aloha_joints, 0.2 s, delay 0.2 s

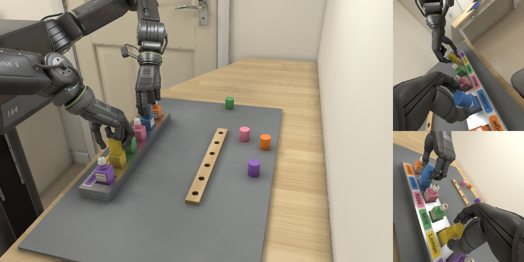R joints 131 44 -126 136 71 -49 69, 416 -91 93, -2 -2 -100, 87 49 -3, 34, tips 12 16 104, 20 62 105, 5 62 106, -8 34 51, -18 33 46. L joints 123 50 -121 122 117 -40 -20, 420 90 92, 0 2 -100, -21 98 2, 34, tips 13 -16 104, 20 -62 105, 5 -63 105, -8 -34 50, -18 -33 46. Torso joints 575. Base. Camera 786 -661 499, -25 83 -51, 96 27 -3
[2.139, 0.865, -2.116, 2.126, 2.037, -0.705, -0.355, 0.42, 0.013, -0.016, 0.104, 0.020, -0.062, 0.105, 0.005, -0.063, 0.105, -0.008, -0.034, 0.050, -0.018, -0.033, 0.046, 2.287, 0.777, -2.195, 2.371, 1.244, -0.853, 1.208, 0.42, 0.012, 0.016, 0.104, 0.020, 0.062, 0.105, 0.005, 0.062, 0.106, -0.008, 0.034, 0.051, -0.018, 0.033, 0.046, 0.575, 0.000, 0.000, 0.000]

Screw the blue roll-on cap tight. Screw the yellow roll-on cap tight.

[2.262, 0.774, -2.171, 2.380, 1.195, -0.885, 1.282, 0.43, 0.013, -0.016, 0.104, 0.020, -0.062, 0.105, 0.005, -0.064, 0.105, -0.008, -0.033, 0.055, -0.018, -0.034, 0.048, 1.977, 0.914, -1.923, 2.103, 1.995, -0.825, -0.379, 0.43, 0.012, 0.016, 0.104, 0.021, 0.063, 0.105, 0.006, 0.063, 0.106, -0.008, 0.034, 0.054, -0.018, 0.032, 0.050, 0.575, 0.000, 0.000, 0.000]
